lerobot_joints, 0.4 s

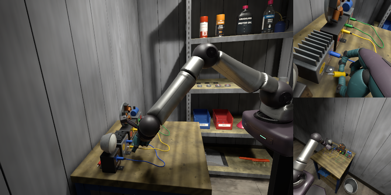R joints 2 59 23 75 107 -69 -15, 680 -25 41, 43 -11 -89, -25 -97 0, 0, tips 16 35 107, 25 55 108, 7 45 62, -10 43 55, -22 43 50. Torso joints 699. Base. Camera 625 691 498, -3 -96 -29, -100 5 -7
{"j1.pos": 2.0, "j2.pos": 59.3, "j3.pos": 22.6, "j4.pos": 74.9, "j5.pos": 107.1, "j6.pos": -69.1, "j7.pos": -14.8, "grip.pos": 0, "thumb_x.pos": 16.3, "thumb_y.pos": 35.2, "thumb_z.pos": 106.5, "index_x.pos": 24.8, "index_y.pos": 54.7, "index_z.pos": 107.7, "middle_x.pos": 6.5, "middle_y.pos": 44.9, "middle_z.pos": 62.0, "ring_x.pos": -10.2, "ring_y.pos": 42.8, "ring_z.pos": 55.3, "little_x.pos": -22.1, "little_y.pos": 42.6, "little_z.pos": 50.1, "t1.pos": 698.5, "forward.pos": 0.0, "left.pos": 0.0, "turn_left.pos": 0.0}

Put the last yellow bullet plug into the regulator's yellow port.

{"j1.pos": 1.6, "j2.pos": 60.5, "j3.pos": 22.3, "j4.pos": 73.4, "j5.pos": 107.4, "j6.pos": -69.7, "j7.pos": -13.8, "grip.pos": 0, "thumb_x.pos": 18.8, "thumb_y.pos": 45.7, "thumb_z.pos": 101.0, "index_x.pos": 20.9, "index_y.pos": 46.3, "index_z.pos": 102.3, "middle_x.pos": 6.6, "middle_y.pos": 45.5, "middle_z.pos": 62.1, "ring_x.pos": -10.2, "ring_y.pos": 42.9, "ring_z.pos": 55.3, "little_x.pos": -22.1, "little_y.pos": 41.6, "little_z.pos": 51.1, "t1.pos": 698.6, "forward.pos": -0.1, "left.pos": 0.1, "turn_left.pos": 0.0}
